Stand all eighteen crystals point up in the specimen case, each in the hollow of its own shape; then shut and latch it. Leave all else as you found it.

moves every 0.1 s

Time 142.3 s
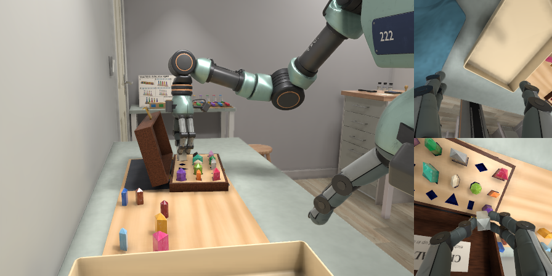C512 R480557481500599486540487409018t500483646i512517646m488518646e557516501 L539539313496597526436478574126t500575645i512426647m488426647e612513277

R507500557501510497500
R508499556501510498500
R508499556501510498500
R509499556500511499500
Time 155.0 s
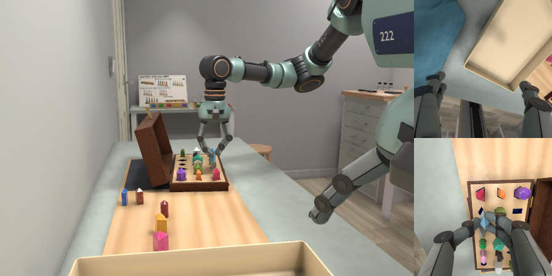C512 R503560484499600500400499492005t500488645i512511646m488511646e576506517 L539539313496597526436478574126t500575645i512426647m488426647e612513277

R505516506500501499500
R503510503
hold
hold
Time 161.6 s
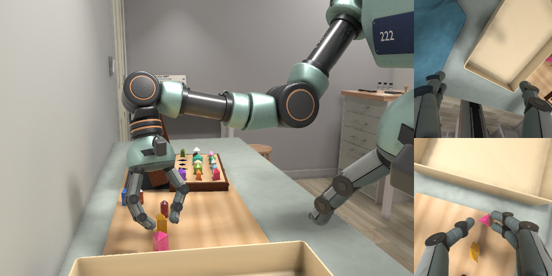C512 R477567388519592465412500453031t500475646i512523647m488523647e543521430 L539539312496597526436478574126t500575645i512426647m488426647e612513277

hold
hold
hold
R501501501
R501504501499500500500
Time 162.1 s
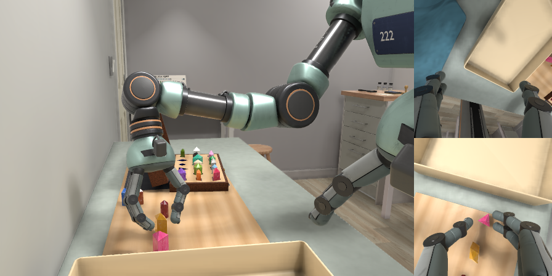C512 R477567388519592465412500453034t500474646i512525647m488525647e543521430 L539539312496597526436478574126t500575645i512426647m488426647e612513277

R501511501
R500518502
R500518502
R500513501
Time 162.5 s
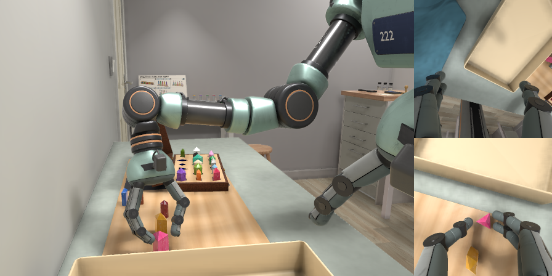C512 R477574388519591464412500453034t500474646i512525647m488525647e543521431 L539539312496597526436478574126t500575645i512426647m488426647e612513277

R501507501
R501502501
hold
hold
Rt500505500i500495500m500496500
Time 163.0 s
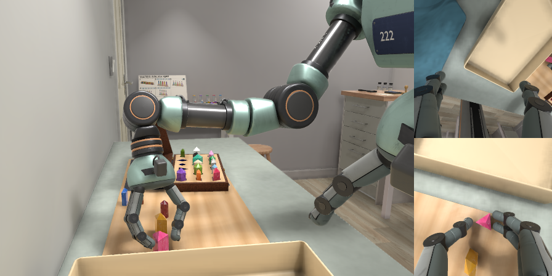C512 R477575388519591464412500453034t500474646i512525647m488525647e543521431 L539539312496597526436478574126t500575645i512426647m488426647e612513277

Rt500506500i500494500m500495500
Rt500506500i500494500m500495500
Rt500506500i500494500m500495500
Rt500503500i500497500m500495500
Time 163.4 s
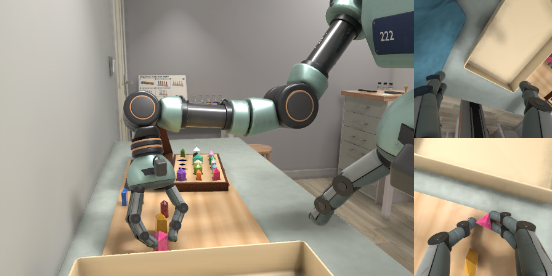C512 R477575388519591464412500453023t500480646i512519648m488520647e543521431 L539539312496597526436478574126t500575645i512426647m488426647e612513277

Rt500502499i500498499m500499500
Rt500506498i500495498m500497499
Rt500510496i500492497m500495498
R501498501t500511496i500491497m500493497
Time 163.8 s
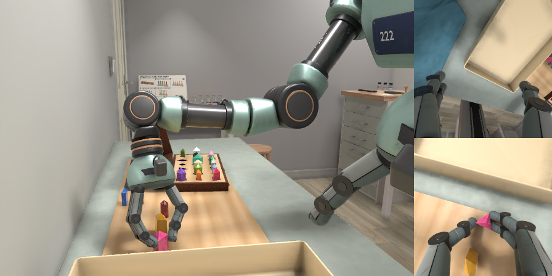C512 R477575388519591464412500453022t500480646i512518647m488520647e543521431 L539539312496597526436478574126t500575645i512426647m488426647e612513277

R501494501
R501487501i500491497m500492497
R501476502
R500467503500502500500m500493498
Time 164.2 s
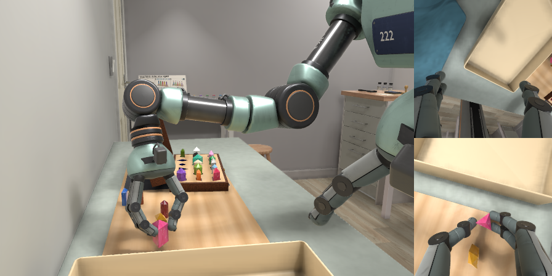C512 R477568389519591464411500454021t500481645i512518647m488519646e543521431 L539539312496597526436478574126t500575645i512426647m488426647e612513277

R499466507501505500500
R499472511502508500500
R498481518503512500500
R497488523504516500500
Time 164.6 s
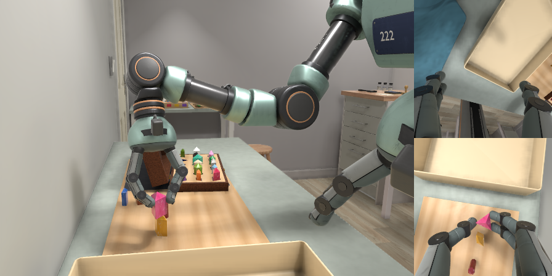C512 R476558394513593465406501467021t500481645i512518647m488519646e544522432 L539539312496597526436478574126t500575645i512426647m488426647e612513277

R497494525504518500500
R499497525504519500500
R500498525504519500500
R500498526504519500500
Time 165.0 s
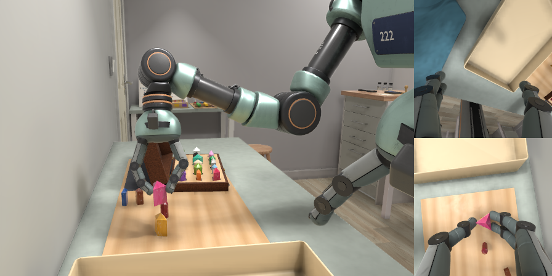C512 R475557404504595468400502495021t500481645i512518647m488519646e547526437 L539539312496597526436478574126t500575645i512426647m488426647e612513277

R500498526504518500500
R501498526504518499500
R501498527503519499500
R502499526503519500500
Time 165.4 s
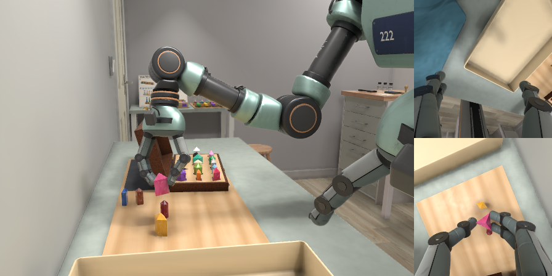C512 R475557416496596473403503523021t500481645i512518647m488519646e550528443 L539539312496597526436478574126t500575645i512426647m488426647e612513277

R503499527504519500500
R503499526504518500500
R503499526503518500500
R503499527503519500500
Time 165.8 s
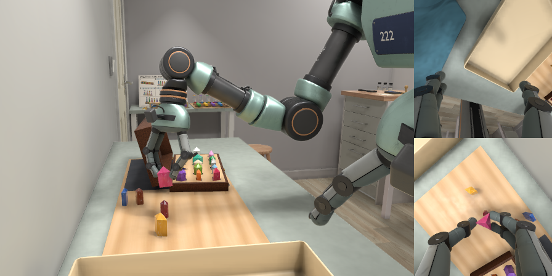C512 R476557427490597480412501548021t500481645i512518647m488519646e553531451 L539539312496597526436478574126t500575645i512426647m488426647e612513277

R503499526503519500500
R503499526502519500500
R503499527502519500500
R503499528502519501500
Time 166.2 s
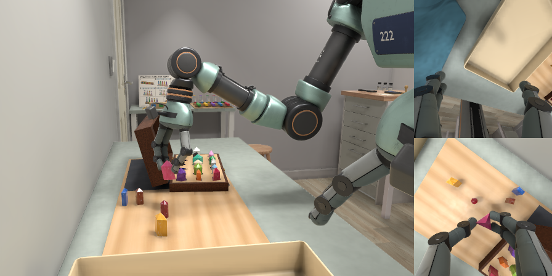C512 R476556438485598487429499571021t500481645i512518647m488519646e556532459 L539539312496597526436478574126t500575645i512426647m488426647e612513277

R503499527502519502500
R504499527502519502500
R504499527502519502500
R503500528501518502500
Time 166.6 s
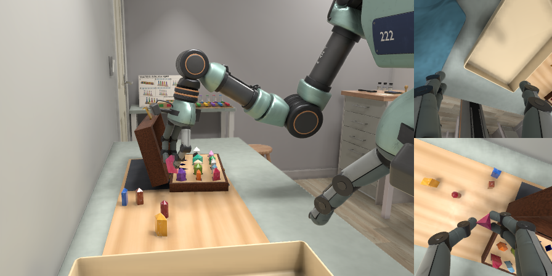C512 R477556450480598495452495588021t500481645i512518647m488519646e559532468 L539539312496597526436478574126t500575645i512426647m488426647e612513277

R502500529501518503500
R503500529501519503500
R502499529500519503500
R502499529500519503500
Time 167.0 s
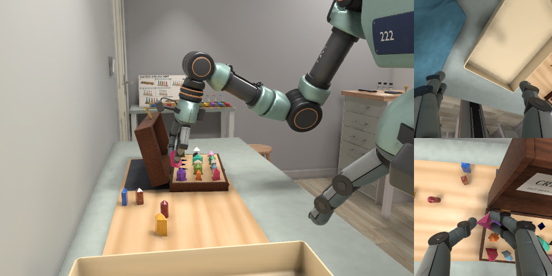C512 R478557462475597502478493597021t500481645i512518647m488519646e563530480 L539539312496597526436478574126t500575645i512426647m488426647e612513277

R502500529500518504500
R502500530500518505500
R502500531499519505500
R502500531499519505500
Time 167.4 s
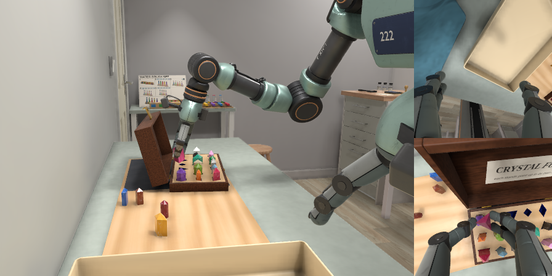C512 R478557475470595509506493600021t500481645i512518647m488519646e567525493 L539539312496597526436478574126t500575645i512426647m488426647e612513277

R502500532499518505500
R502500532499518506500
R502502531498518506500
R502506530498517506500
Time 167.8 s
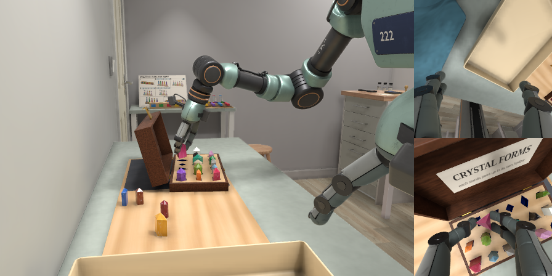C512 R478558488465593515532497595021t500481645i512518647m488519646e572517506 L539539313496597526436478574126t500575645i512426647m488426647e612513277

R502513524498514505500
R501518518499510504500
R501517510500506502500
R501512504
